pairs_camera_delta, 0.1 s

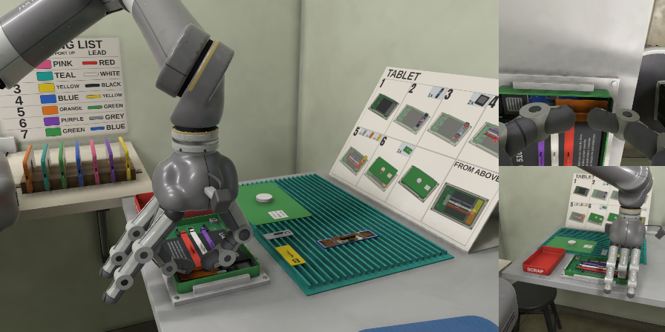R -74 146 594, -3 96 29, -93 8 -37, 11, tips 0 -19 158, 30 116 164, 0 15 160, -30 116 164. Camera 1152, 0 -95 -31

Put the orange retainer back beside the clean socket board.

position x=+0 y=+3 z=+0 grip=-2 thumb thumb_x=+0 thumb_y=+1 thumb_z=-1 index index_x=+0 index_y=+0 index_z=-1 middle middle_x=+0 middle_y=-1 middle_z=+0 ring ring_x=+0 ring_y=+0 ring_z=+0
